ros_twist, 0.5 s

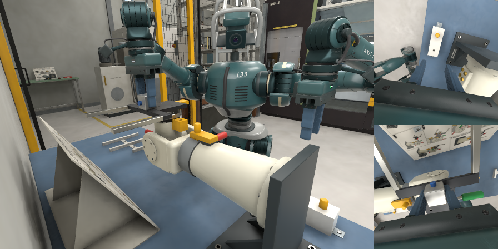R 568 -74 311, 0 2 -100, -32 -95 -1, 40. L 446 317 243, 0 -1 -100, 95 -31 0, 44. Base. Camera 969 290 417, -81 -49 -32, -50 86 -4

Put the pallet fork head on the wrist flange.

right_twist: {linear: {x: 0.001, y: 0.001, z: -0.022}, angular: {x: 0.00, y: 0.00, z: 0.00}}
right_gripper: {position: 0.000}
left_twist: {linear: {x: 0.000, y: 0.000, z: 0.000}, angular: {x: 0.00, y: 0.00, z: 0.00}}
left_gripper: {position: 0.044}
cmd_vel: {linear: {x: 0.000, y: 0.000}, angular: {z: 0.000}}
